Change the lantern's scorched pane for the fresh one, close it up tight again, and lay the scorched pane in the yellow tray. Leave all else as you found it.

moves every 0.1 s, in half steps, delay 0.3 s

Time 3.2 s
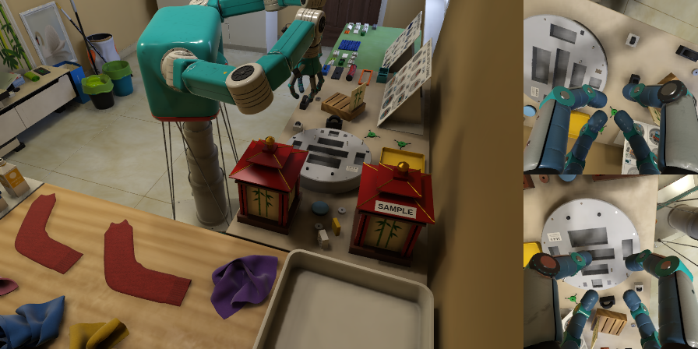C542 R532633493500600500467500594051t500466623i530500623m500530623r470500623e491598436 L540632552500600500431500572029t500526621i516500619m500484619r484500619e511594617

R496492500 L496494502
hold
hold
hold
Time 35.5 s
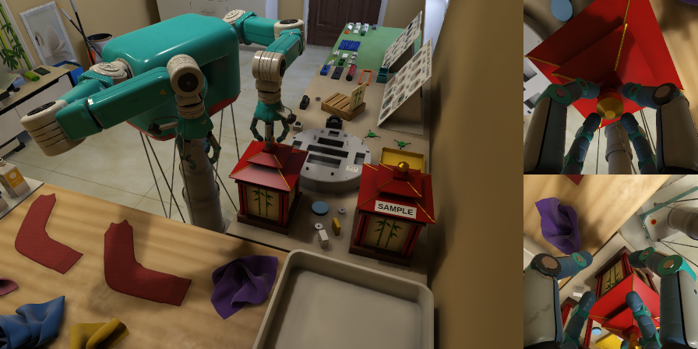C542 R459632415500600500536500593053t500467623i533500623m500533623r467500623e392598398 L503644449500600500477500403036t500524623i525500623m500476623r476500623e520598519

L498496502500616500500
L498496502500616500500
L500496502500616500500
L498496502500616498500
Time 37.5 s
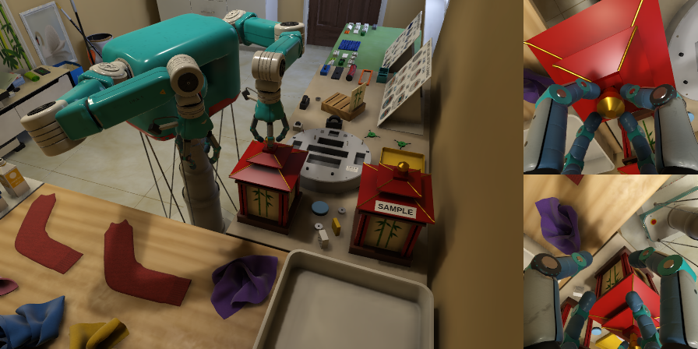C542 R459632415500600500536500593053t500467623i533500623m500533623r467500623e392598398 L503644449500600500497500600029t500521623i522500623m500479623r478500623e520600519

L498496500500390500500t500493496i487500494m500512494r509500495
L498498500500384502500t500488494i479500490m500519491r515500492
L498496500498384500500
L498496500498386500500i482500492m500516493
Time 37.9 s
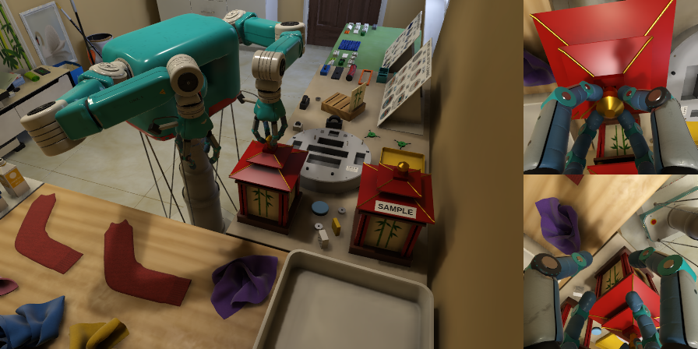C542 R459632416500600500536500593053t500467623i533500623m500533623r467500623e392597398 L503644450500600500460500592026t500519624i520500624m500480623r481500624e520600519

L498496500500384500500
L498496500500384500500
L498496500500386500500
L498496500498384500500t500488494i482500490m501518491r516500492
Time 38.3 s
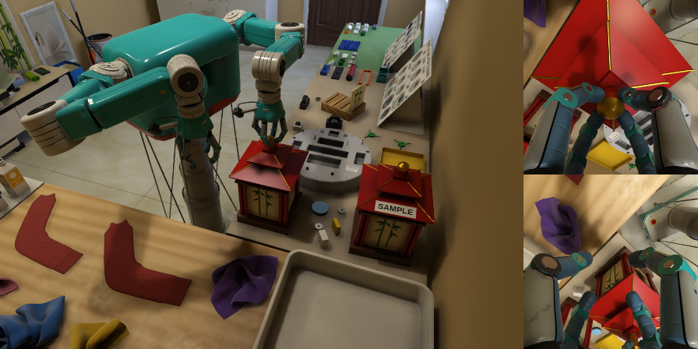C542 R459632416500600500536500593053t500467623i533500623m500533623r467500623e392597398 L503644449500600500404500529023t500518623i518500623m500482623r482500622e520600519

L498496500498384500500t500489495i482500491m501517492r515500493
L500496500500384500500t500488494i481500490m501518491r516500492
L500496500500386500500t500487493i479500489m501520490r518500491
L498496500498384500500t500485492i477500487m501522488r520500489
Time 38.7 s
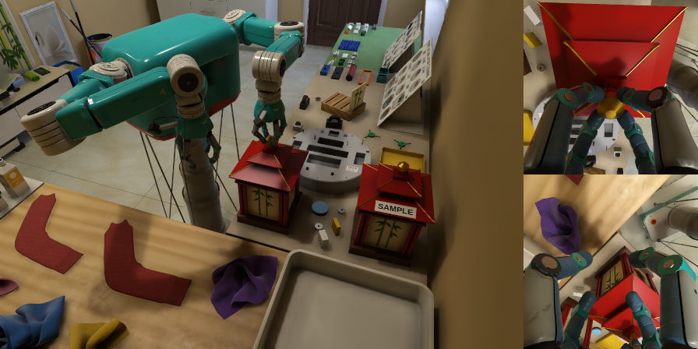C542 R459632416500600500536500593053t500467623i533500623m500533623r467500623e392597398 L503644449500600500416500446023t500518623i518500623m500482623r482500622e520599519

L500496500498384500500i476500486m501523487r521500488
L500496500500386500500m501523487
L500496500500384500500m501523487r521500489
L500496500498384500500
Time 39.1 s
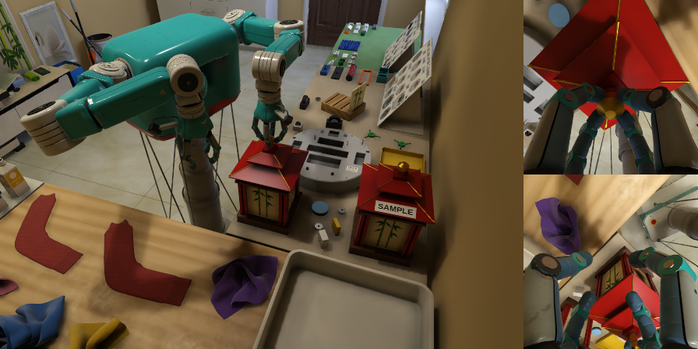C542 R459632416500600500536500593053t500467623i533500623m500533623r467500623e392597398 L503644449500600500486500401022t500518623i518500623m500482623r482500622e520598519

L500496500498386500500
L500496500500386500500
L500496500500384500500
L500496500498384500500e500500498
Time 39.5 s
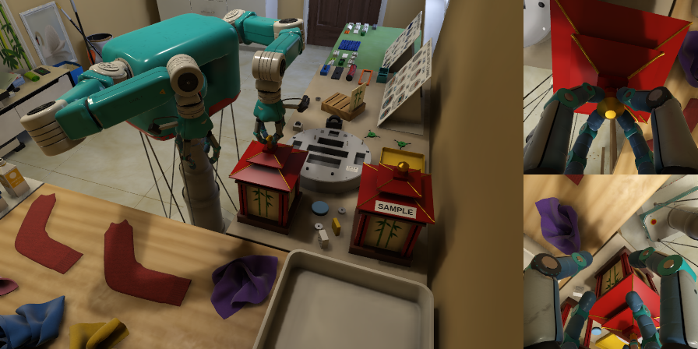C542 R459632416500600500536500593053t500467623i533500623m500533623r467500623e392597398 L503644449500600500566500425022t500517623i518500623m500482623r482500622e520597520

L500496502498384500500
L500496502500386500500m501522488
L498496500500386500500m501522488
L498494502500392500500m501522488
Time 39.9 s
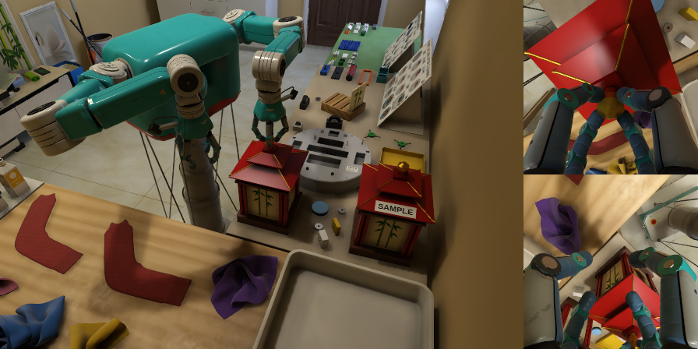C542 R459632415500600500536500593053t500467623i533500623m500533623r467500623e392598398 L503644449500600500600500502022t500518623i518500623m500482623r482500622e520596520

L500492502500432500500m501522488
L500490502m501522488
L498490502t500487493i480499489m502519490r517499491
Lt500490495i483499491m502516492r514499493
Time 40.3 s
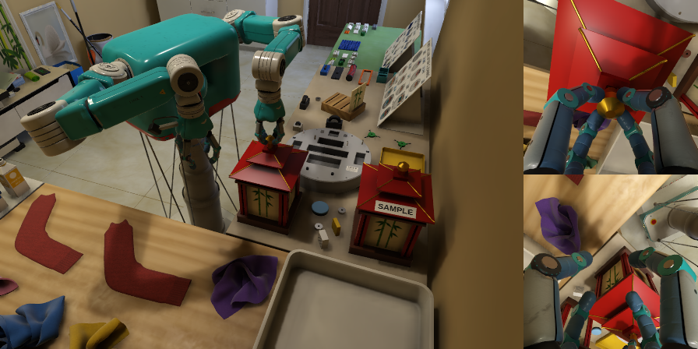C542 R459632415500600500536500593053t500467623i533500623m500533623r467500623e392598398 L503644449500600500565500576022t500518623i518500623m500482623r482500622e519595520

Li482499491m502516492r514499493
Li482499491m502516492r514499493
R500496502 L500494500t500488494i481499490m502517491r515499492
R509498511 L500480502i480499490m502518491r516499492
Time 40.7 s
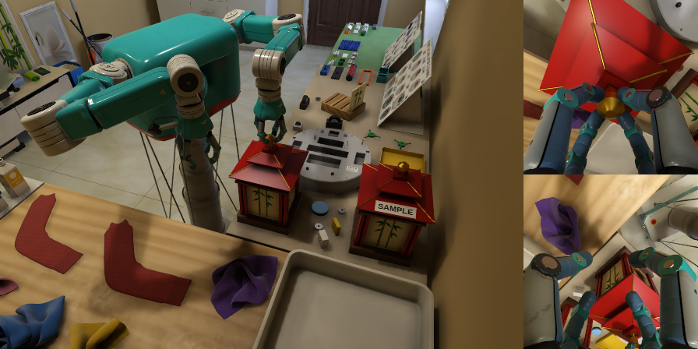C542 R459632415500600500536500593053t500467623i533500623m500533623r467500623e392598398 L503643449500600500557500582022t500518623i518500623m500482623r482500622e519594520

R525500521 L502464506m502518491r516499492
R548504541 L518458529498502500500i480499489m502518491r516499492
R569508558e575486514 L537462558500504500500i480499489m502518491r516499492
R584510571500498500500e591484523 L556490583500506500500t500486493i478499487m502521489r519499490
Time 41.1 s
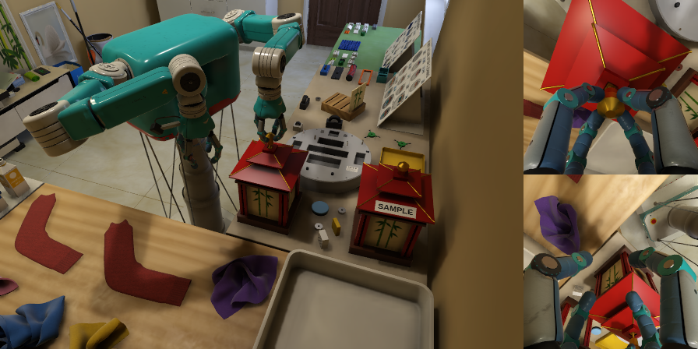C542 R460632417500600500536500593053t500467623i533500623m500533623r467500623e393598398 L503641450500600500558500582022t500518623i518500623m500482623r482500622e519594520

R590510575e602494532 L563520597500506500500t500484491i475499485m502523487r521499488
R592512575 L565536602500506500500t500483490i473499483m502525485r523499486e583530595
R592512575 L567536604502506502500m502525485r523499486
R586512573 L562538605502506502500i474499484m502525485r523499487
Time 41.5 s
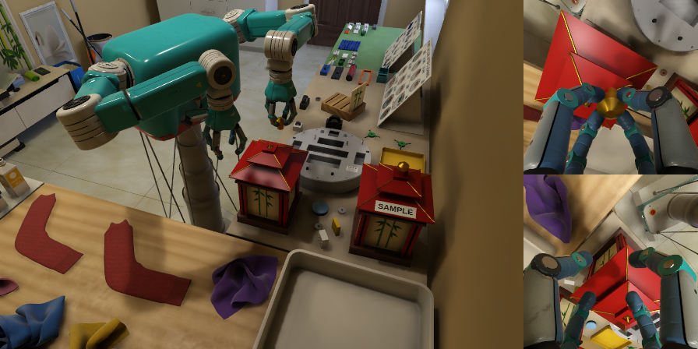C542 R476635429500600500535500594053t500467623i533500623m500533623r467500623e409596401 L513637463500600499560500580022t500518623i517500623m500482623r482500622e530590530

R575510564498498498500 L556538605500504500500i474499484m502525485r523499487
R554506547 L552540607500504500500i474499484m502525485r523499487
R532502530 L548542611502506500500i474499484m502525485r523499487
R513500513 L540542612502506500500i474499484m502525485r523499487
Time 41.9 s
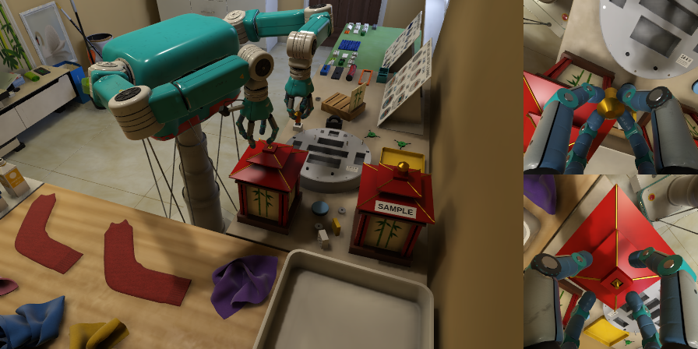C542 R496638444499600500535500594053t500467623i533500623m500533623r467500623e431597411 L527646485500600500563501577022t500517622i517500623m500482623r482500622e546596552

L534544612500506500500i474499484m502525485r523499487
L528544612500506500500i474499484m502525485r523499487
L524546613i474499484m502525485r523499487
L522548615500504500500i474499484m502525485r523499487
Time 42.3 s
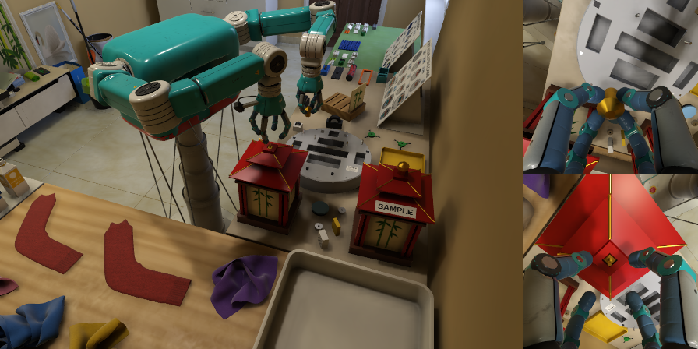C542 R503639449500600500534500594053t500467623i533500623m500533623r467500623e440598418 L538656509500600500566500575022t500517622i517500623m500482623r482500622e553601577

L516552613500506500500i474499484m502525485r523499487
L510554613502506500500i474499484m502525485r523499487
L504556612502506500500t501483491i474499484m503525485r523499487
L500558612i474499484m503525485r523499487
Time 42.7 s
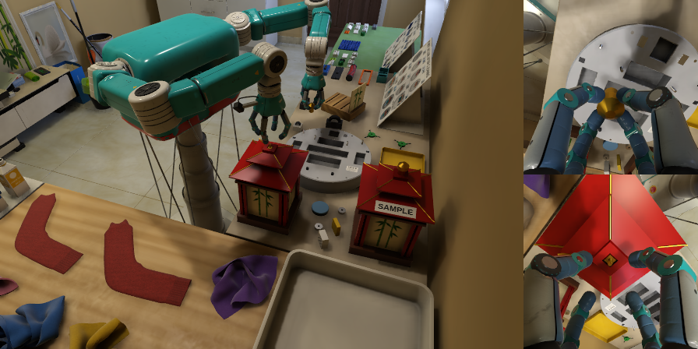C542 R503639449500600500534500594053t500467623i533500623m500533623r467500623e439598417 L543667534500600499569501572022t500517622i517500623m500482623r482500622e551604603

L496560610500504500500i474499484m503525485r523499487
L492562610500506500500i474499484m503525485r523499487
L490562608500506498500i474499484m503525485r523499487
L488564608500506498500i474499484m503525485r523499487
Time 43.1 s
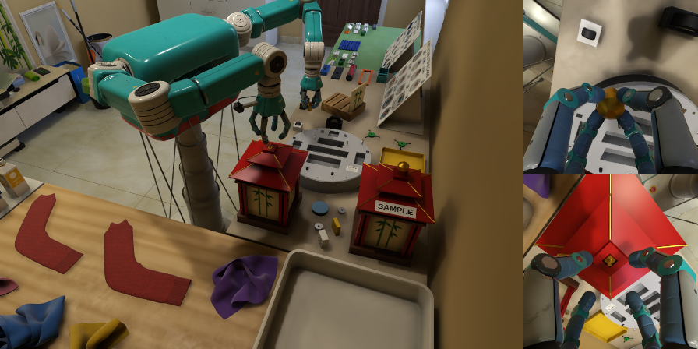C542 R503639449500600500534500594053t500467623i533500623m500533623r467500623e439598417 L544680558500600500572500570022t500517622i517500623m500482623r482500622e542603624

L484566603500506500500i474499484m503525485r523499487
L487566585i474499484m503525485r523499487
L491564562500504500500i474499484m503525485r523499487
L494552532i474499484m503525485r523499487
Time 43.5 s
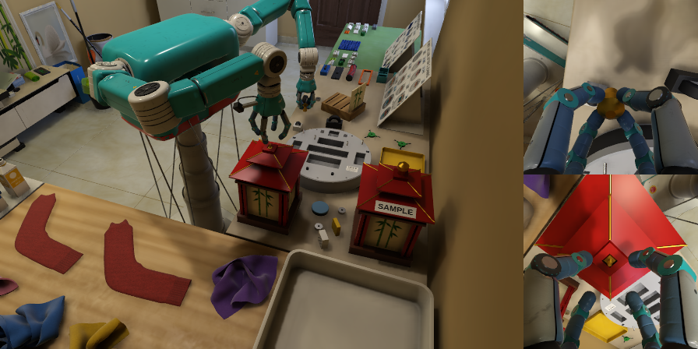C542 R503639449500600500534500594053t500467623i533500623m500533623r467500623e439598417 L542695582500600500575500566022t500517622i517500623m500482623r482500622e531598637

L497534510i474499484m503525485r523499487
L498516500i474499484m503525485r523499487
Li474499484m503525485r523499487
Li474499484m503525485r523499487
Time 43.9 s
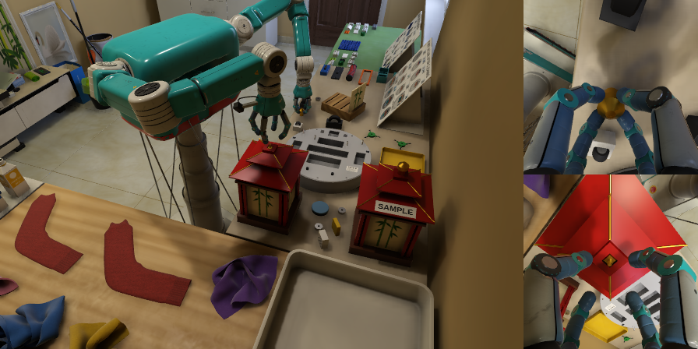C542 R503639449500600500534500594053t500467623i533500623m500533623r467500623e439598417 L541708593500600499577501564022t500517622i517500623m500482623r482500622e529600640

Li474499484m503525485r523499487
Li474499484m503525485r523499487
L500500502i474499484m503525485r523499487
L500504502i474499484m503525485r523498487
L500506500i474499484m503525485r523498487
L498506500i474498484m503525485r523498487
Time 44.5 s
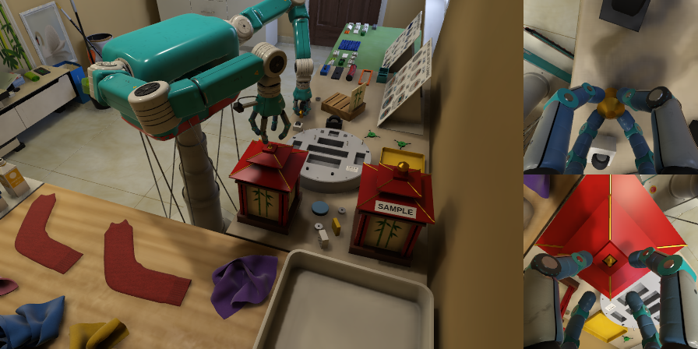C542 R503639449500600500534500594053t500467623i533500623m500533623r467500623e439598417 L541710592500600500577500564022t500517622i517500623m500482623r482500622e530602639

L498496500i474498484m503525485r523498487
Li474498484m503525485r523498487
L500498500i474498484m503525485r523498487
Lt501483491i474498484m503525485r523498487
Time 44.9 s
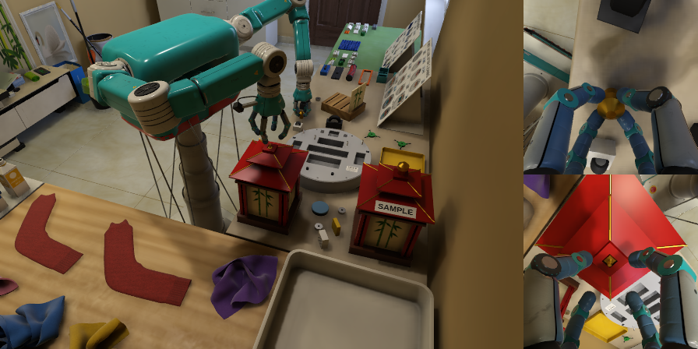C542 R503639449500600500534500594053t500467623i533500623m500533623r467500623e439598417 L541711593500600500577500564022t500517622i517500623m500482623r482500622e530603639

Lt501483491i474498484m503525485r523498487
Lt501483491i474498484m503525485r523498487
Lt501486493i477499487m502522488r520499489
R498506500 L498498500500498500500t500494497i490499495m501510496r509499496
R500518500 L498498500500496500500t500501500i501500500m500499500r499500500
R500532500 L498496500t500502500i502500500m500498500r498500500
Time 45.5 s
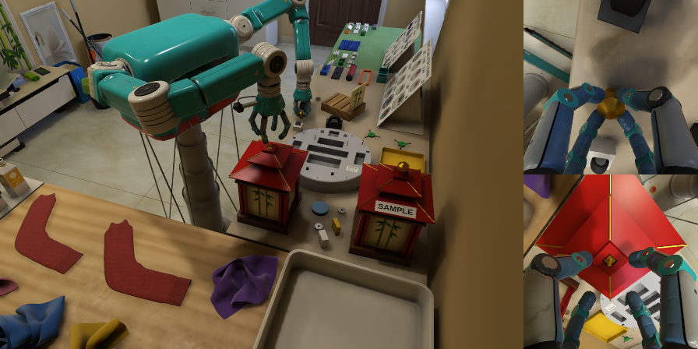C542 R503639449500600500534500594053t500467623i533500623m500533623r467500623e439598417 L541711593500600500577500564022t500517623i517500623m500482623r482500622e530602639

R500542500 L498496502500498500500t500503500i503500500m500497500r497500500
R498540500 L500488502t500503500i503500500m500497500r497500500
R498530500 L500478500t500509500i510500500m500491500r490500500
R498514500 L500462500r492500500
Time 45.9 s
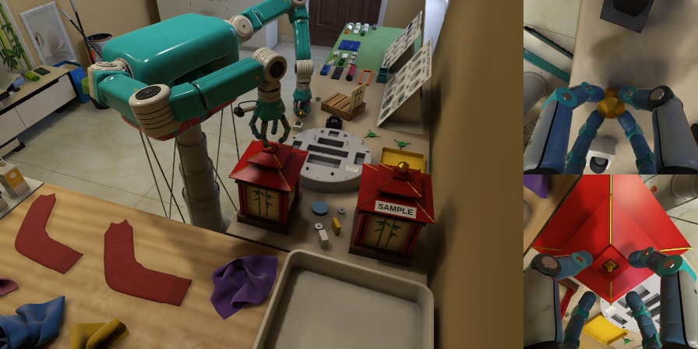C542 R503644449500600500534500594053t500467623i533500623m500533623r467500623e439600417 L541711592500600500576500566026t500520623i519500623m500481623r480500623e530602639

R500504502500498500500 L498448502m500493500
L498452500
R498496502 L498466500
L498482500
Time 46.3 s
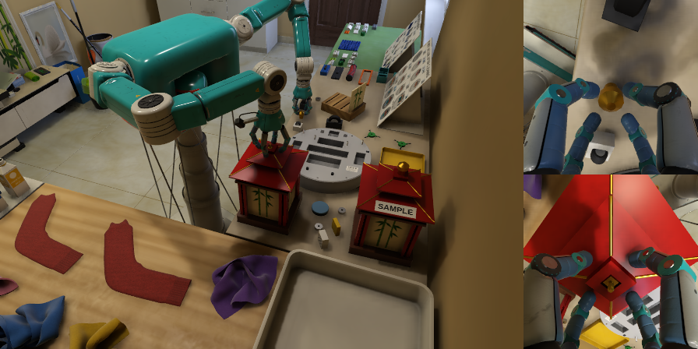C542 R503651449500600500534500594053t500467623i533500623m500533623r467500623e439604416 L541707593500600500575500566040t500527623i526500623m500474623r473500623e528599640

L500492502
hold
hold
R500494500t500503500i497500500m500497500r503500500
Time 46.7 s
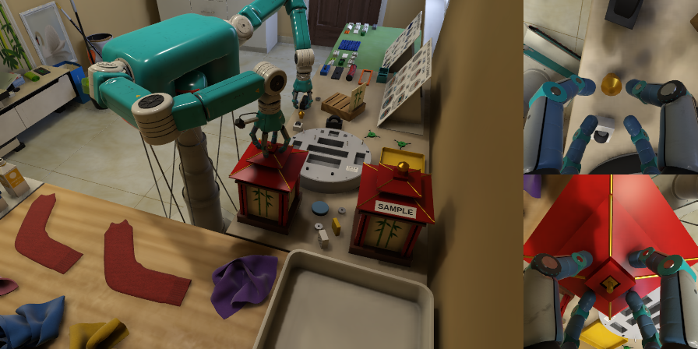C542 R503651449500600500534500594053t500467623i533500623m500533623r467500623e439605416 L540700593500600500575500566045t500529623i529500623m500471623r471500623e525594641

Rt500505500i495500500m500495500r505500500
R498494500t500505500
Rt500505500i495500500m500495500r505500500
Rt500505500i495500500m500495500r505500500
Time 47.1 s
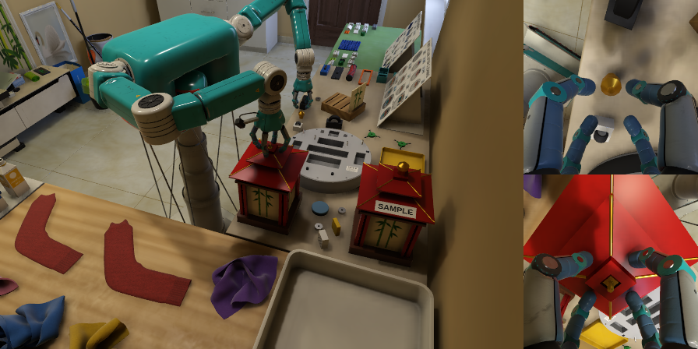C542 R503651449500600500534500594050t500468623i532500623m500532623r468500623e439604416 L541700593500600500575500566045t500529623i529500623m500471623r471500623e525594641

Rt500505500i495500500m500495500r505500500
R500496502t500505500i495500500m500495500r505500500
Rt500505500i495500500m500495500r505500500
Rt500501500i497500500m500499500r501500500
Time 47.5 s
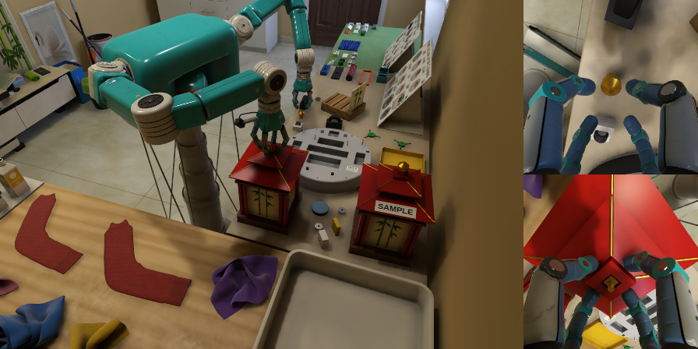C542 R503651449500600500534500594038t500475623i526500623m500526623r474500623e439604416 L541700593500600500575500566045t500529623i529500623m500471623r471500623e525594641

Rt500508496i489500495m500489495r511500495
Rt500515492i478500489m500478489r522500489
Rt500521489i471500483m500471483r529500483
hold
Rt500519490i473500484
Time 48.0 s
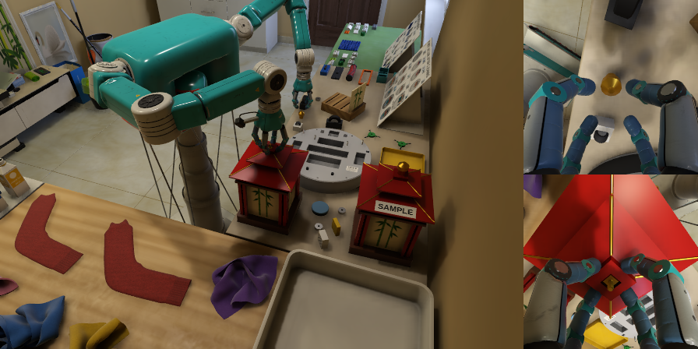C542 R503651449500600500534500594032t500478623i522500623m500523623r477500623e439604416 L541700593500600500575500566045t500529623i529500623m500471623r471500623e525594641

hold
hold
R498480500
R498460500
R498436500
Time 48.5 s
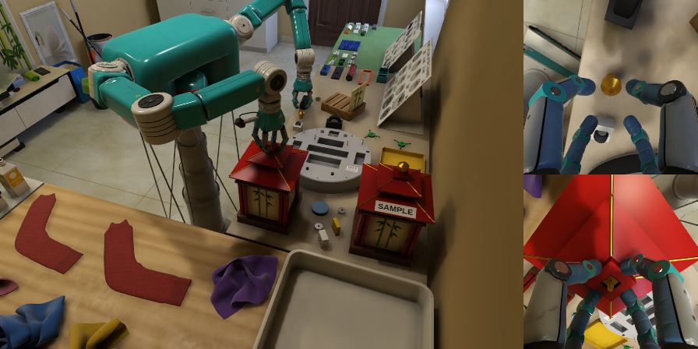C542 R503651449500600500534500594030t500479623i522500623m500522623r478500622e439604416 L541700593500600500575500566045t500529623i529500623m500471623r471500623e525594641

R492426496
R468442470
R439472441e436484455
R420506420
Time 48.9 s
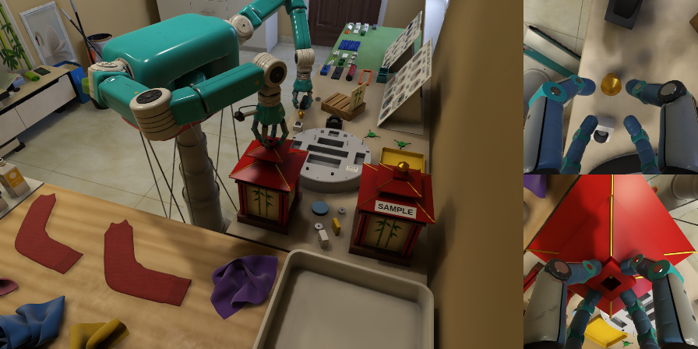C542 R503643449500600500534500594030t500479623i521500623m500522623r478500622e439601417 L541700593500600500575500566045t500529623i529500623m500471623r471500623e525594641

R412530415
R412540415
R412542413
R411542413
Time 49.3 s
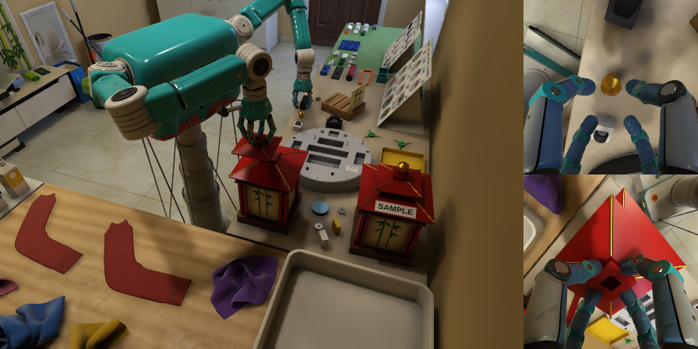C542 R491637438500600500534500594030t500479623i521500623m500522623r478500622e427597409 L541700593500600500575500566045t500529623i529500623m500471623r471500623e525594641

R412540413
R412540413e391506486
R412542415e394504494
R411542413e398500503
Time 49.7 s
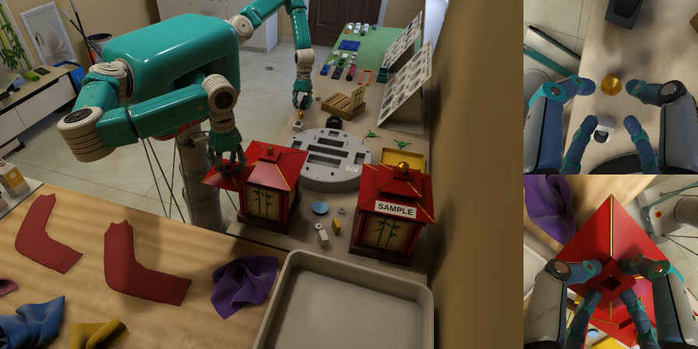C542 R472647419500600500534500594030t500479623i521500622m500522623r478500622e404603399 L541700593500600500575500566045t500529623i529500623m500471623r471500623e525594641

R412542413
R411542413
R412540413
R412542413
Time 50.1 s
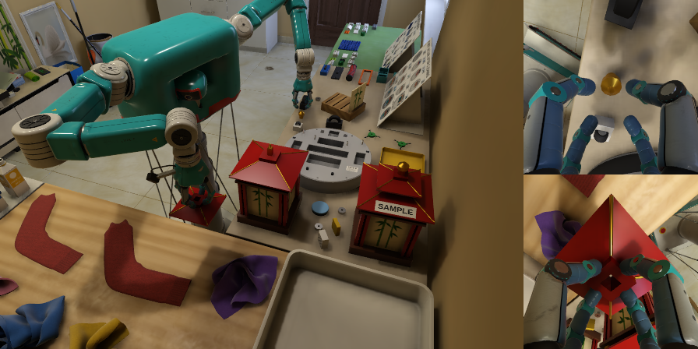C542 R453657400501600500533500594030t500479623i521500622m500522623r478500622e381604398 L541700593500600500575500566045t500529623i529500623m500471623r471500623e525594641

R412542413500498502500
R410542415
R410544415
R416552417
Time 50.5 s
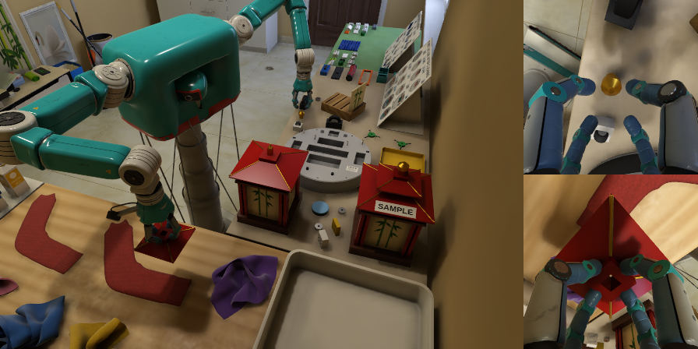C542 R433667381500600500534500594030t500479623i521500622m500522622r478500622e365604401 L541700593500600500575500566045t500529623i529500623m500471623r471500623e525594641

R422564424
R433584436e506532494
R451600451e517542489
R472602470
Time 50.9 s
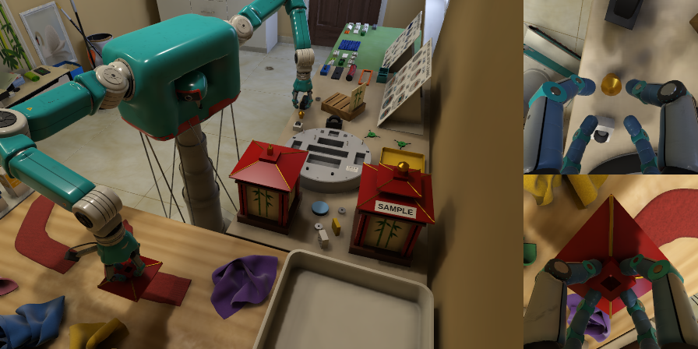C542 R415678363500600500533500594030t500479623i521500622m500522622r478500622e358606403 L540700593500600500575500566045t500529623i529500623m500471623r471500623e525594641

R485596487
R494570498
R498542500
R500516500
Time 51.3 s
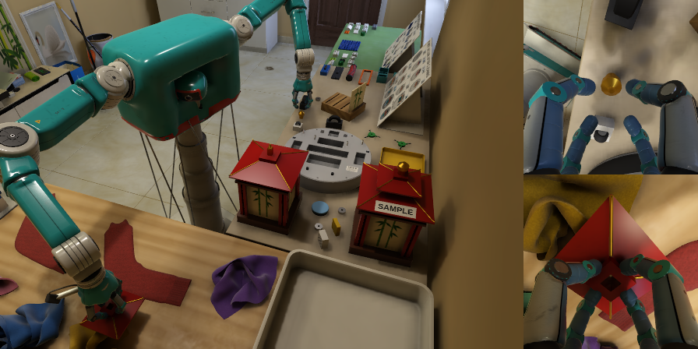C542 R403699351500600500533500594030t500479623i521500622m500522622r478500622e361615402 L541700593500600500575500566045t500529623i529500623m500471623r471500623e525594641

R500502502
hold
hold
hold
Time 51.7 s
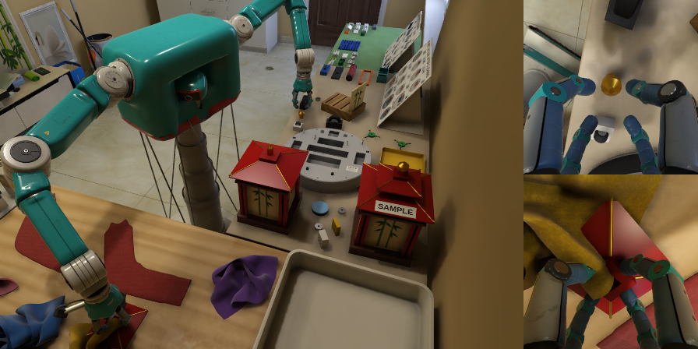C542 R402710351500600500533500594030t500479623i521500622m500522622r478500622e364622401 L541700593500600500575500566045t500529623i529500623m500471623r471500623e525594641

R500500500
R500504500
R500506500
R500498500
hold
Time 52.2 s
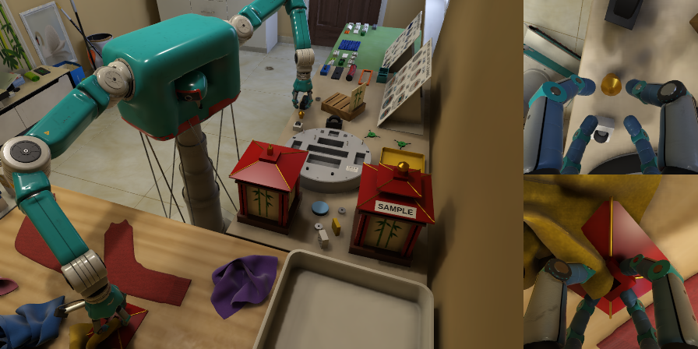C542 R403710351500600499533501594030t500479623i521500622m500522622r478500622e364622401 L541700593500600500575500566045t500529623i529500623m500471623r471500623e525594641

hold
hold
hold
hold
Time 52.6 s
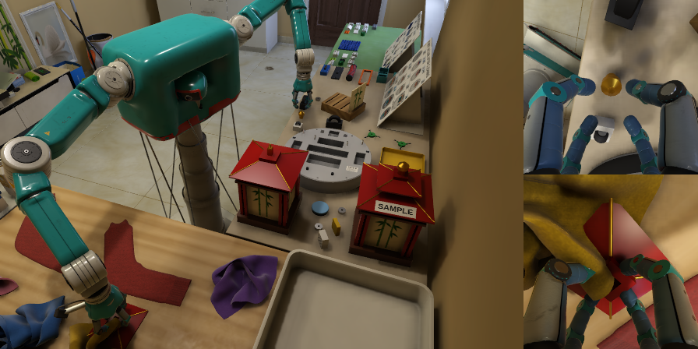C542 R403710351500600499533500594030t500479623i521500622m500522622r478500622e364623401 L541700593500600500575500566045t500529623i529500623m500471623r471500623e525594641

R498498502500496500500t500512494i483500492m499483492r518500492
Rt500502499i497500499m500497499r503500499
R500496502500498500500t500499500i501500500m500501500r499500500
R500494502t500498500i502500500m500502500r498500500
R500480500t500497500i503500500m500503500r497500500
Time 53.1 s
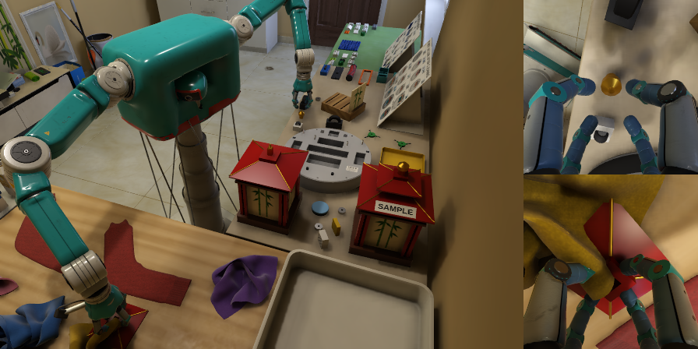C542 R403710351500600499531501595031t500478623i521500622m500522622r478500623e364623401 L541700593500600500575500566045t500529623i529500623m500471623r471500623e525594641

R502464502t500494500i506500500m500506500r494500500
R517444517t500485500i515500500m500515500r486500500
R536430536t500485500i515500500m500514500r486500500
R557430557m500511500r489500500
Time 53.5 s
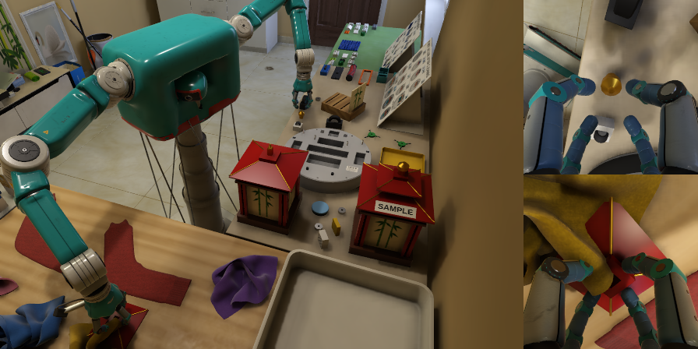C542 R403708351500600499531501595037t500475623i524500623m500525623r475500623e363622401 L541700593500600500575500566045t500529623i529500623m500471623r471500623e525594641

R572440572i506500500
R578444578
R580444580
R580444580502502498500
